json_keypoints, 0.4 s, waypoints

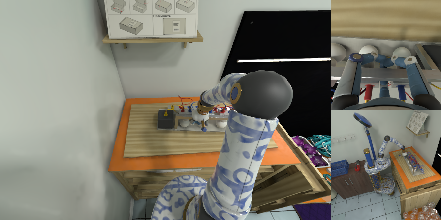R 511 -67 970, 23 0 -97, 51 85 12, 7, tips 0 -7 131, -4 5 130, -20 4 142. Base. Head -3 46. Camera 25 145 1597, 69 -4 -72, -5 -100 0
{"arm": {"points": [483.4, -66.7, 1087.0, 503.9, -78.7, 968.6, 517.7, -55.3, 971.8], "thumb": [0.0, -7.5, 131.0], "index": [-4.4, 5.1, 130.1], "middle": [-20.4, 4.0, 141.7]}, "base": [0.0, 0.0, 0.000], "head": [-0.052, 0.800]}

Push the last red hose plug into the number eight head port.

{"arm": {"points": [474.6, -62.3, 1092.6, 499.0, -72.2, 975.2, 509.1, -55.1, 977.5], "thumb": [0.0, -7.1, 130.8], "index": [-2.5, 4.1, 130.8], "middle": [1.0, 0.0, 130.2]}, "base": [0.1, 0.0, 0.000], "head": [-0.052, 0.801]}
